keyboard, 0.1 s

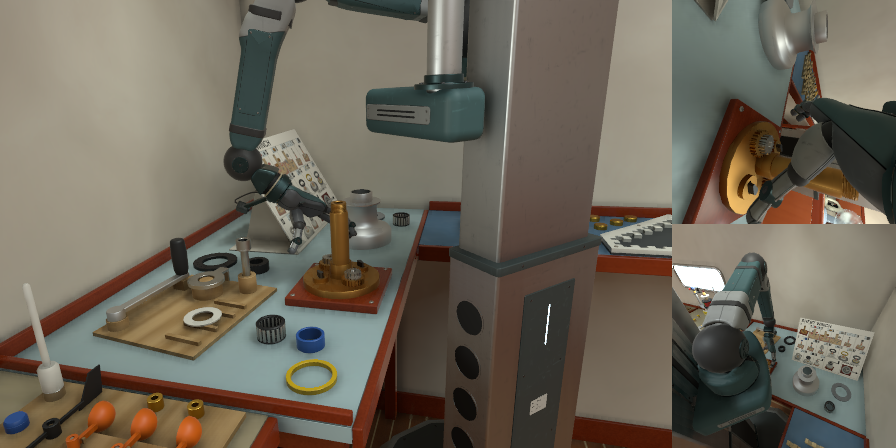R -37 325 892, 38 80 -46, 74 3 67, 96, tips 16 -32 111, 21 124 113, 4 124 114. Base. Camera 408, -1 30 95, 100 4 0

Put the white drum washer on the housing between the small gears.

> a14 r4 w1 k3 q2 j2 thumb 0 1 1 index 0 -5 3 middle 0 -5 3
